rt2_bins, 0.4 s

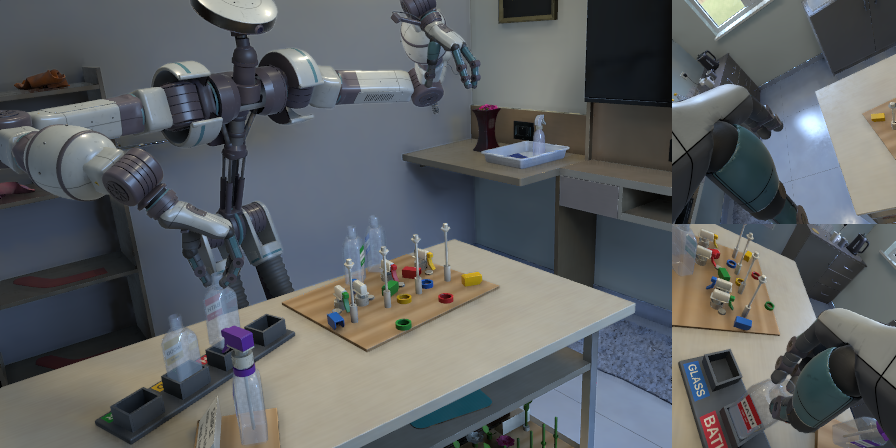R 617 -496 200, 0 0 -100, 65 76 0, 14, tips 22 40 153, 34 75 154, 9 74 154. L 544 365 468, 0 0 -100, -100 0 0, 119, tips 21 14 152, 30 -130 154, 6 -130 154. Base. Camera 1637 -1059 656, -72 63 -31, 68 73 -9

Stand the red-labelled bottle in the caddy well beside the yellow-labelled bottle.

0 130 127 126 128 128 128 255 128 128 128 128 128 128 128 128 128 128 128 128 128 128 128 0 128 128 128 128 128 128 128 128 128 128 128 128
